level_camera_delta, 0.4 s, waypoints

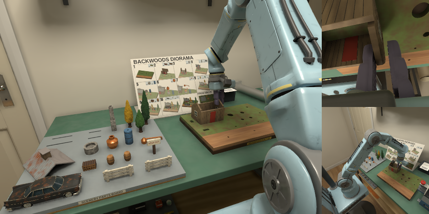R 233 273 684, 7 98 -20, 95 0 32, 14. Base. Camera 370, -1 39 92, 100 3 0

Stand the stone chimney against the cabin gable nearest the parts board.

R491458498500497500515
